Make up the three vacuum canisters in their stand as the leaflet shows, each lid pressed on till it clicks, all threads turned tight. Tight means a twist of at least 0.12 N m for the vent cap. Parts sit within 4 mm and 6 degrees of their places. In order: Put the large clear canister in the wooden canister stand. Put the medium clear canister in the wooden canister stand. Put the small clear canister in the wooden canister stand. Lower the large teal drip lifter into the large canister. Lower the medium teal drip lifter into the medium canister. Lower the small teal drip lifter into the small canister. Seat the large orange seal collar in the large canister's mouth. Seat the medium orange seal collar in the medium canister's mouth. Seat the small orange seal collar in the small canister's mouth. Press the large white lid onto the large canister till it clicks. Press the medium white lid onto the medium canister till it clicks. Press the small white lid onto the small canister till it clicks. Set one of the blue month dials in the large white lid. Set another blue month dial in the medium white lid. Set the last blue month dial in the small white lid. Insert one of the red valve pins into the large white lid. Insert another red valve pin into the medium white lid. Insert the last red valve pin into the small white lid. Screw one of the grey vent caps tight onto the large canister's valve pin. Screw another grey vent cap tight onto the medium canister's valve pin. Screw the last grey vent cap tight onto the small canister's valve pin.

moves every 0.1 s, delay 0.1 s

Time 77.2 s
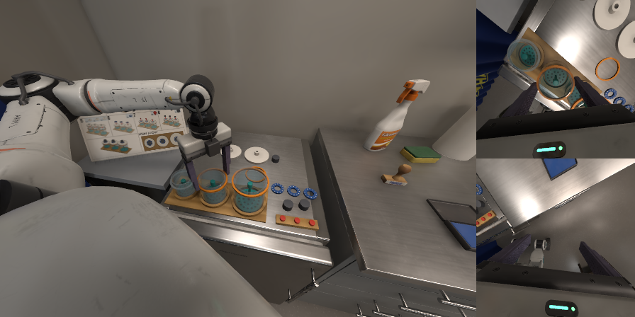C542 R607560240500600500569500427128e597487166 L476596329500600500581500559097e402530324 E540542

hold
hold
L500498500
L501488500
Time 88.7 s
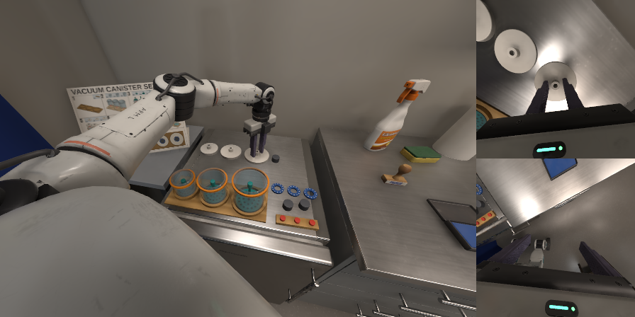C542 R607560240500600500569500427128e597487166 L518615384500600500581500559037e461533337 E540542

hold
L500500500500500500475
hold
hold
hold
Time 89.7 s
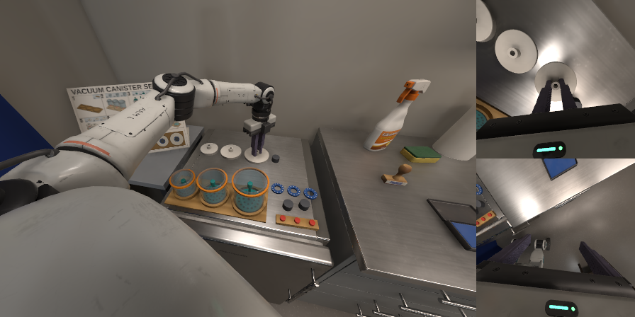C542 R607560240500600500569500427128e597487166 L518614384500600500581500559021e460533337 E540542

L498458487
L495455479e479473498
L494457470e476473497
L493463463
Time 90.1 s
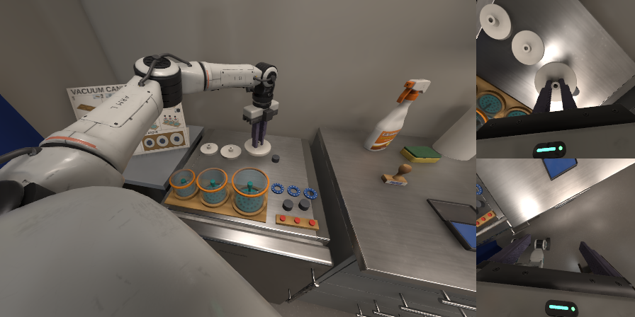C542 R607560240500600500569500427128e597487166 L517597378500600501581499559021e454523337 E540542

L492468458
L491474454
L490478451
L490482450
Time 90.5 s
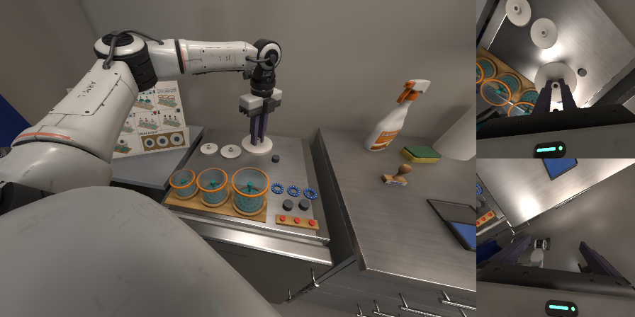C542 R607560240500600500569500427128e597487166 L513582361500600501581499559021e442515336 E540542

L490486449e483489494
L490491448
L490497448
L492504455
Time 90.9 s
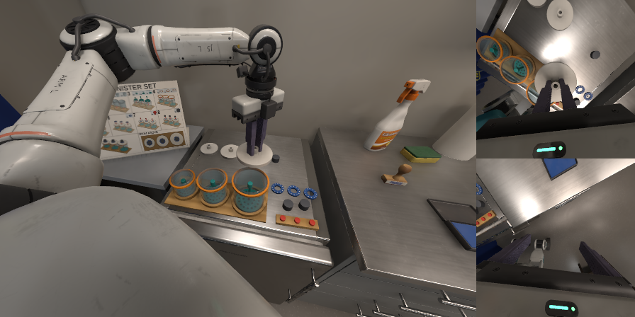C542 R607560240500600500569500427128e597487166 L509576338500600501581499559021e434511333 E540542

L494512468
L497512481
L499506492
hold
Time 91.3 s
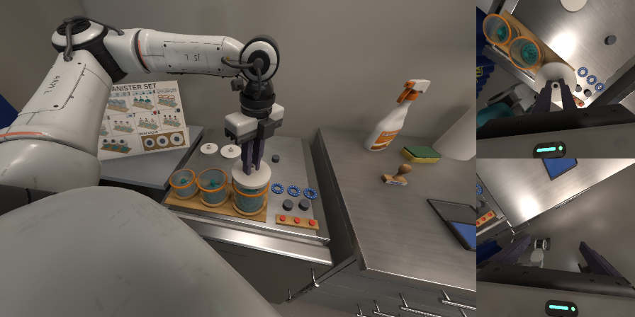C542 R607559240500600500569500427128e597487166 L506579324500600501581500559021e432512333 E540542

L500500500
hold
L500503500
L500507500
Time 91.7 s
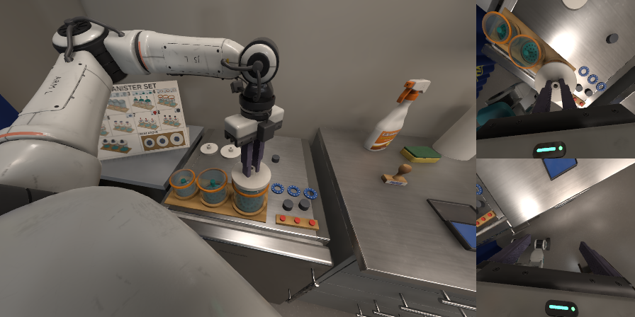C542 R607560240500600500569500427128e597487166 L506580323500600500581500559021e432512333 E540542

L500509500
L500509500
L500509500
L500508500
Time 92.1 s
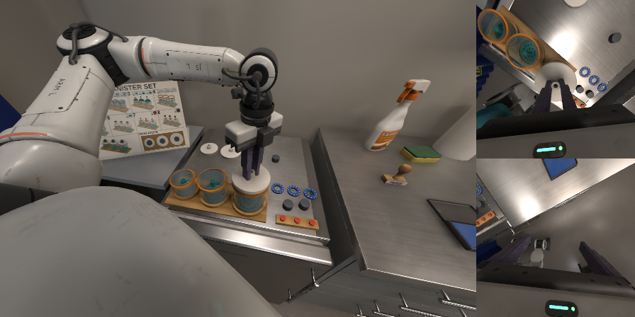C542 R607559240500600500569500427128e597487166 L506584323500600500581500559021e432513334 E540542

L500508500
L500508500
L500509500
L499510500
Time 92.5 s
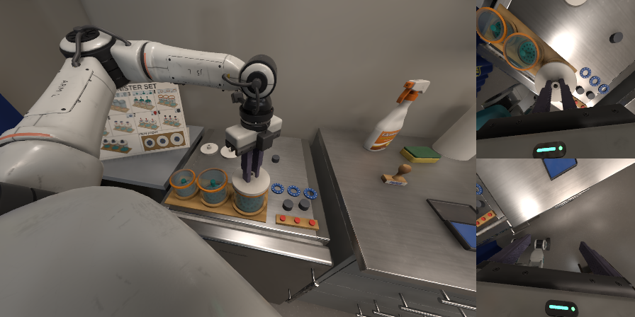C542 R607560240500600500569500427128e597487166 L506586324500600500581500559021e432514334 E540542

L500510499
hold
L500507499
L499503499
L499501499
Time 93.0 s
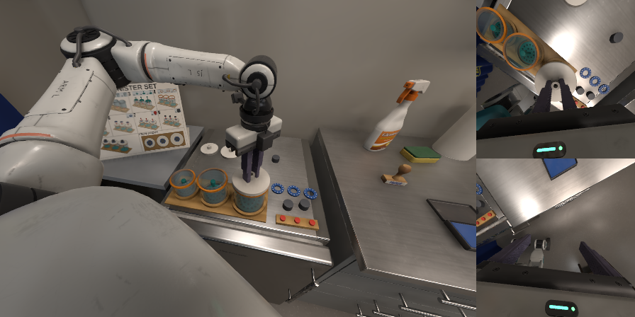C542 R607560240500600500569500427128e597487166 L506586324500600500581500559021e432514334 E540542

hold
L500501499
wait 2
L500501499499500500512
hold
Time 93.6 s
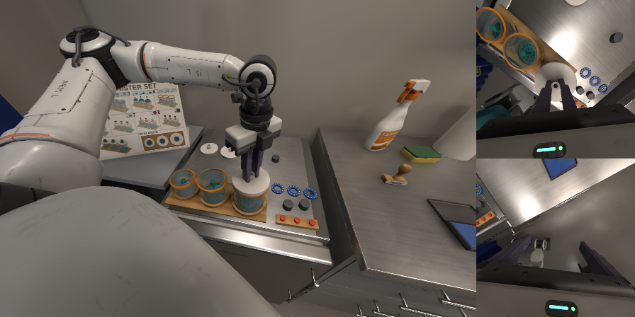C542 R607559240500600500569500427128e597487166 L506586323500600500581500559021e432514334 E540542

hold
hold
hold
hold
L500495500e499494498
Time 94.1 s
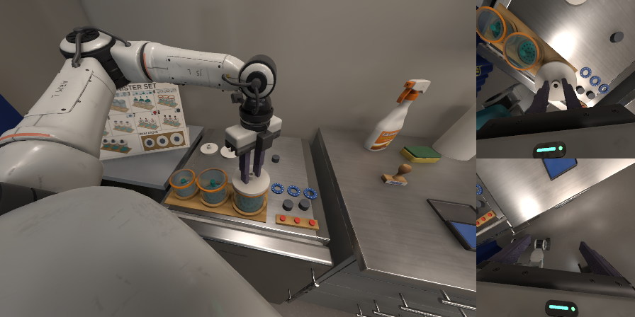C542 R607559240500600500569500427128e597487166 L506586323500600500581500559033e432515334 E540542

L500485500
L498477508
L494474521
L491481534500500500504
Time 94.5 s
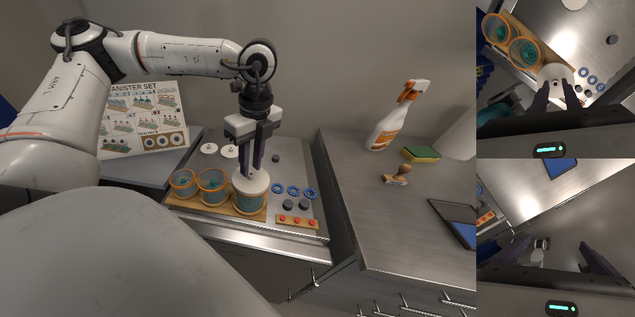C542 R607559240500600500569500427128e597487166 L505579326500600500581500559033e431512333 E540542

L489495542
L488507546
L488513547
L489516545e496507501
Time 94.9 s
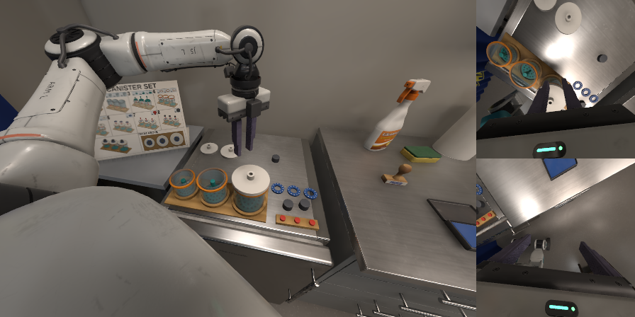C542 R607559240500600500569500427128e597487166 L500577344500600499581501559037e427514333 E540542

L489518544e500507502
L489520544e502509503
L489522543e504508503
L490523542
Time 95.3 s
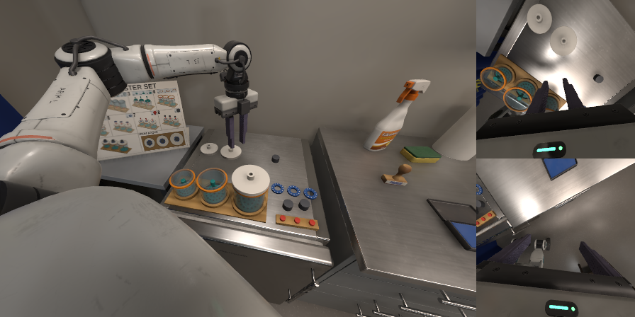C542 R607560240500600500569500427128e597487166 L495586364500600499581501559037e427519334 E540542

L490525541
L490527540
L491529538
L493528530
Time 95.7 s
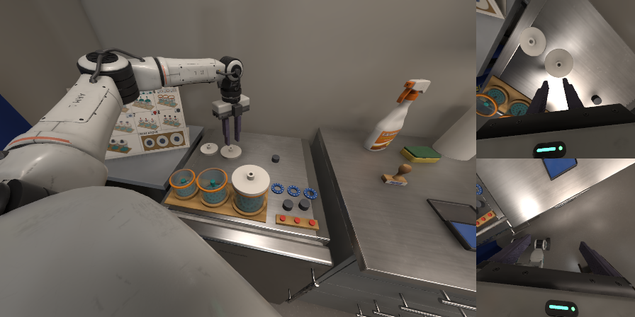C542 R607560240500600500569500427128e597487166 L490597382500600499581501559037e431523336 E540542

L496525520
L499517511
hold
L501501501
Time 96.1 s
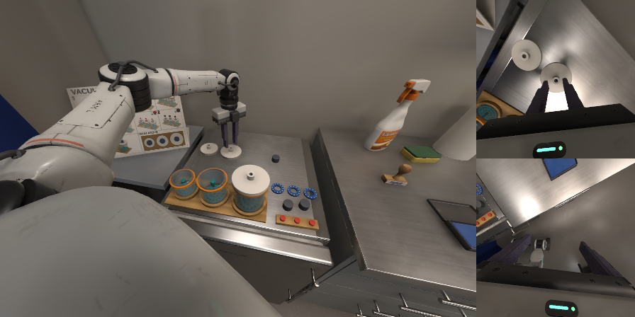C542 R607559240500600500569500427128e597487165 L489606390500600499581501559037e436528337 E540542

L500500500501500500500
hold
hold
L500507500
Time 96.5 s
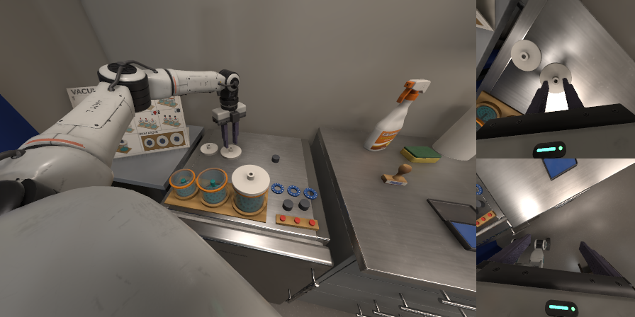C542 R607559240500600500569500427128e597487166 L489606390500600500581500559037e436528337 E540542

L500515500
L500519500
L501517500
L500511500
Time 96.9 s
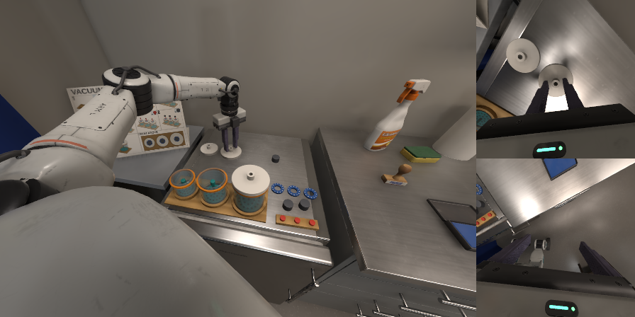C542 R607560240500600500569500427128e597487166 L489613390500600500581500559037e437530338 E540542

L500504500
L500501500
L500500500500500500475
hold
hold
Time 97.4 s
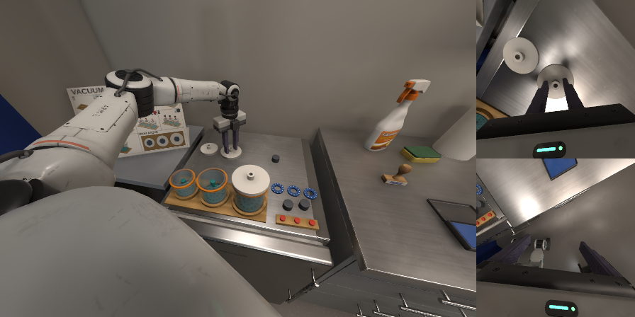C542 R607560240500600500569500427128e597487166 L489615390500600500581500559037e437531338 E540542

hold
hold
hold
L500498500
L499489498
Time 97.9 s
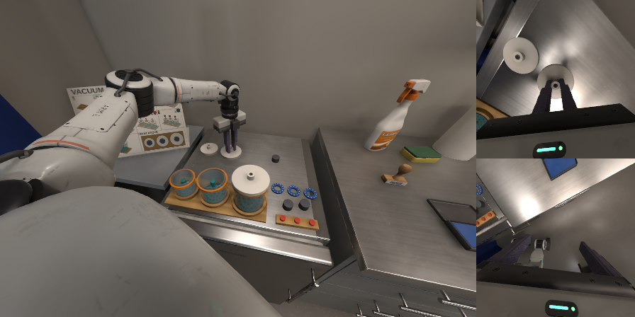C542 R607560240500600500569500427128e597487166 L489615390500600500581500559021e437531338 E540542

L499478495
L497470484
L494466471e473482492
L492466464
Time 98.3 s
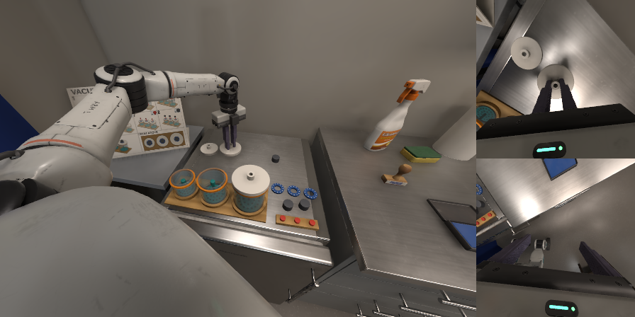C542 R607560240500600500569500427128e597487166 L488606386500600500581500559021e432528337 E540542

L492469460
L492472458
L491474457
L491476455
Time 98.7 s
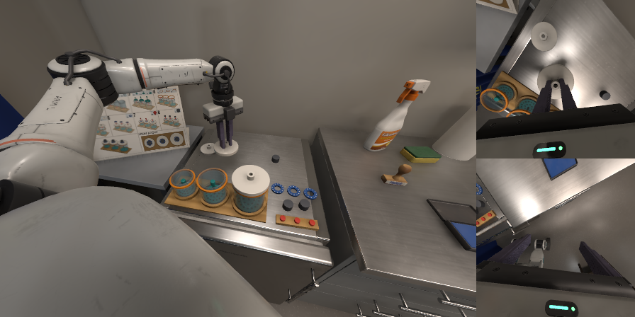C542 R607560240500600500569500427128e597487166 L485592369500600501581499559021e419523332 E540542

L491478454
L491480453
L490483452
L490491452
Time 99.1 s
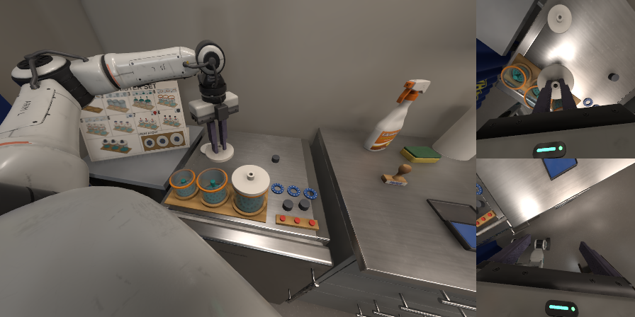C542 R607560240500600500569500427128e597487166 L481582350500600501581499559021e409523327 E540542

L491500454e485502491
L493510466
L496517481
L499513492
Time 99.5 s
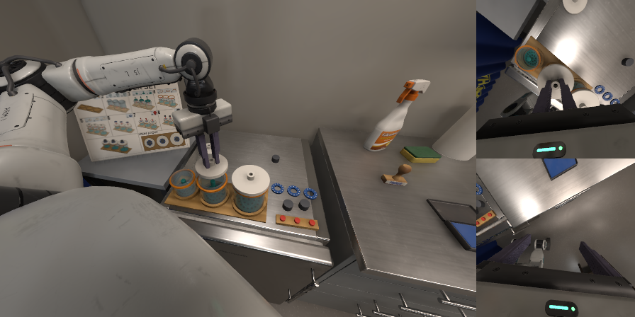C542 R607560240500600500569500427128e597487166 L477582331500600501581499559021e403525324 E540542

hold
hold
L500500500
L500501500
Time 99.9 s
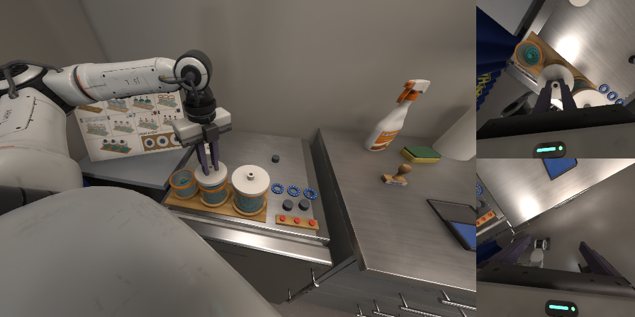C542 R607560240500600500569500427128e597487166 L476585329500600500581500559021e402526323 E540542

L500505500
L500509500
L500510500
L500509500
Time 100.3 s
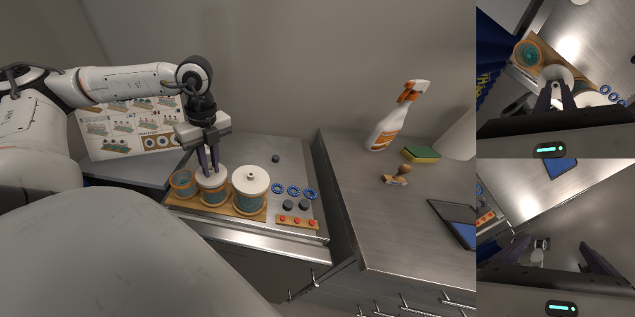C542 R607560240500600500569500427128e597487166 L476588329500600500581500559021e402527323 E540542

L500508500
L500508500
L500508500
L500508500
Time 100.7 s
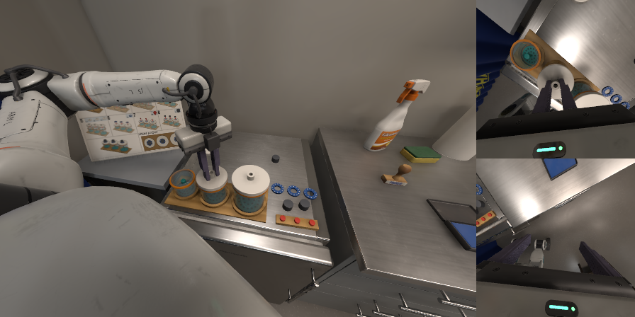C542 R607560240500600500569500427128e597487166 L477591329500600500581500559021e402528323 E540542

L500510500
L500510500
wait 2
L500506500
L499502500
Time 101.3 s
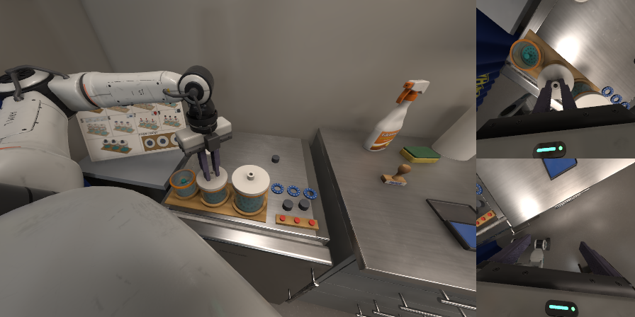C542 R607560240500600500569500427128e597487166 L477591330500600500581500559021e402528324 E540542

hold
L500501500
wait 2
L500502500500500500512
hold
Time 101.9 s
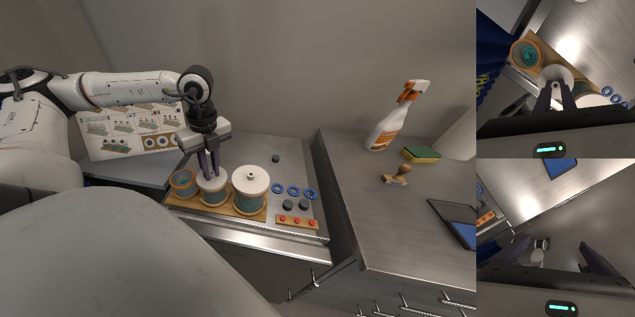C542 R607560240500600500569500427128e597487166 L476591329500600500581500559021e402528323 E540542

hold
hold
L500500500
L499490500
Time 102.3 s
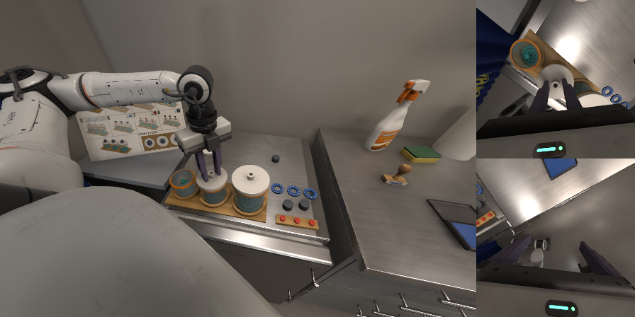C542 R607560240500600500569500427128e597487166 L477591329500600500581500559033e402528323 E540542

L499480504
L496480520
L492487537500500500504
L490497547
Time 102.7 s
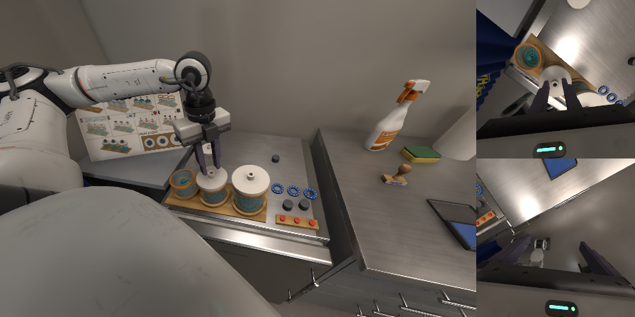C542 R607560240500600500569500427128e597487166 L476585333500600500581500559033e402527323 E540542

L490505549
L490510549
L490513550e508496505
L490515550
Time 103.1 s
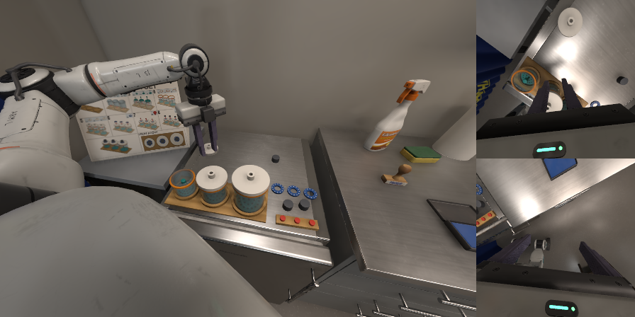C542 R607560240500600500569500427128e597487166 L471586357500600499581500559036e404527325 E540542

L490516549
L490519548
L490521547
L491524545
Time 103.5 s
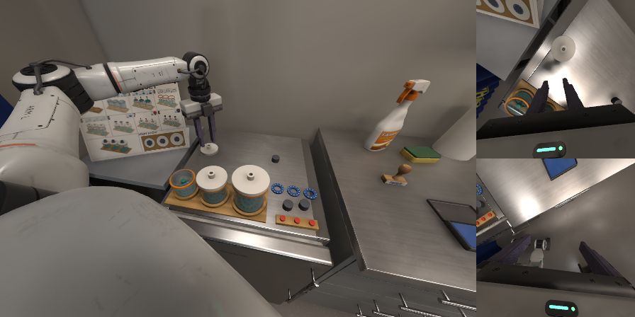C542 R607560240500600500569500427128e597487166 L467593376500600499581500559037e409526328 E540542

L492525542
L494525531
L497522519
L498513509
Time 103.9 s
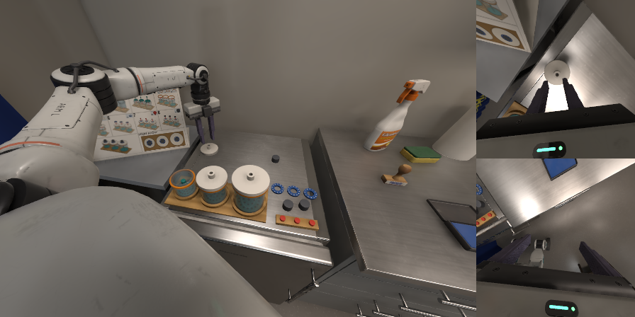C542 R607560240500600500569500427128e597487165 L463603393500600499581500559037e419528333 E540542

L500504503
hold
hold
L500508500
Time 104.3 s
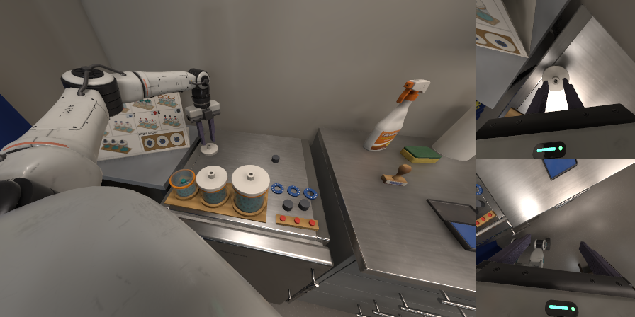C542 R607560240500600500569500427128e597487166 L463606395500600500581500559037e421529334 E540542

L500515500
L500518500
L501516500e505502503
L501511500
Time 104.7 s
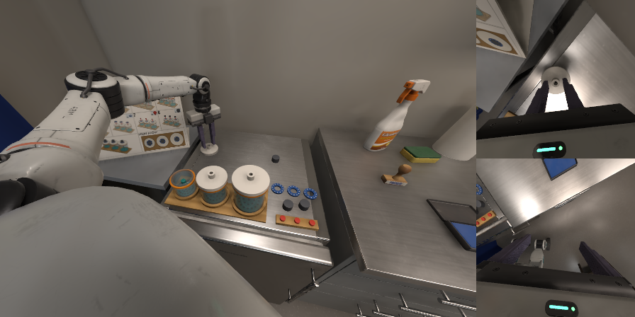C542 R607560240500600500569500427128e597487166 L463612395500600500581500559037e421531334 E540542

L501504501
hold
hold
L500500500500500500475
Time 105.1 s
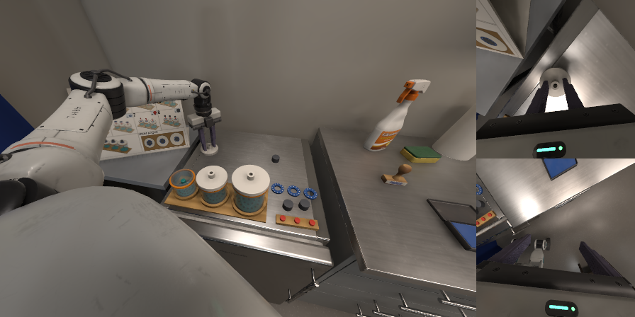C542 R607560240500600500569500427128e597487166 L463615395500600500581500559037e422531334 E540542

hold
hold
hold
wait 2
L500498500
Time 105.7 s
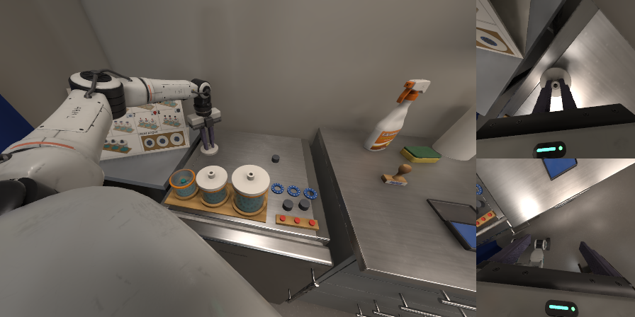C542 R607560240500600500569500427128e597487166 L463615395500600500581500559021e422531334 E540542

L499488497
L498477492
L496470478
L493468464
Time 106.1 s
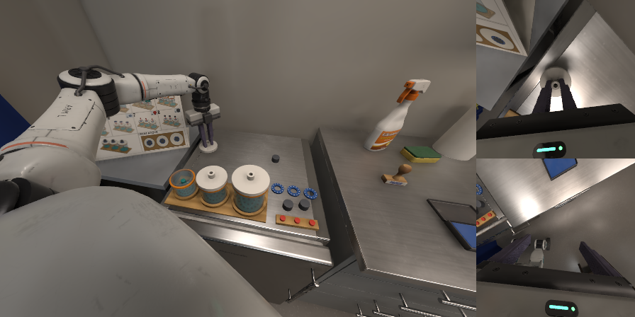C542 R607560240500600500569500427128e597487166 L462608392500600501581500559021e419529333 E540542

L490471456
L490475453
L490479451
L489481449
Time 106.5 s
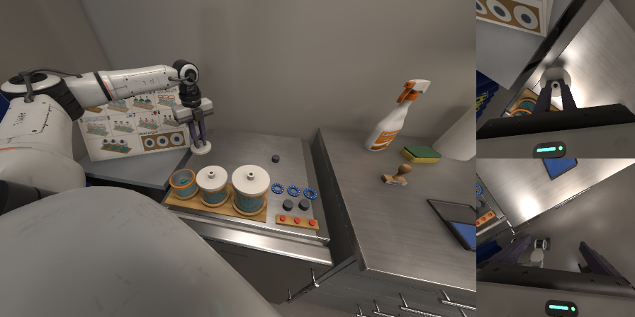C542 R607560240500600500569500427128e597487166 L459595373500600502581499559021e403530324 E540542

L489483448
L489485448
L489489447
L489494449
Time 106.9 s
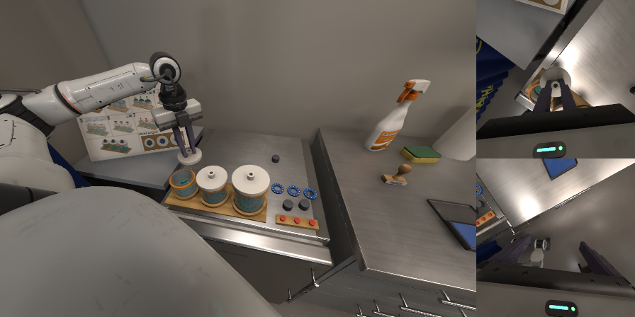C542 R607560240500600500569500427128e597487166 L454588350500600502581499559021e391536314 E540542

L492503460e487517482
L495509473
L498508486
L499503495
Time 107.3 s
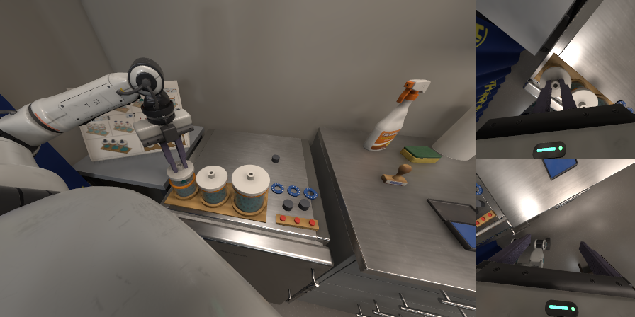C542 R607560240500600500569500427128e597487166 L451590335500600501581499559021e384543306 E540542

hold
hold
L500505500
L499509500
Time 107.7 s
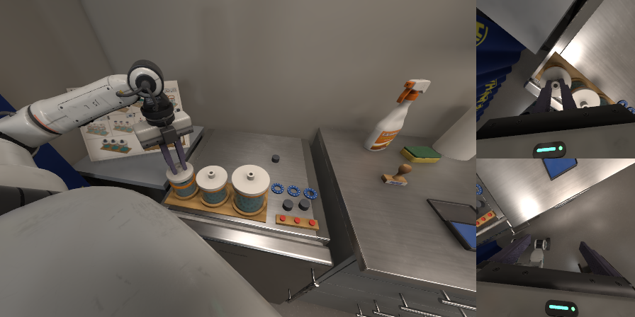C542 R607560240500600500569500427128e597487166 L450590335500600500581500559021e384543305 E540542

L499510500
L500509499
L500508500
L500508500
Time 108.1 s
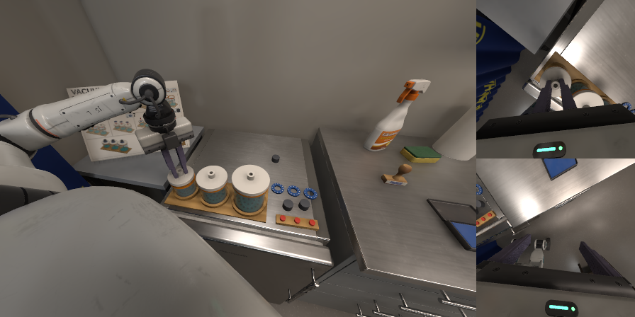C542 R607560240500600500569500427128e597487166 L450595335500600500581500559021e383544304 E540542

L500508500
L500508500
L500510500
L499510500
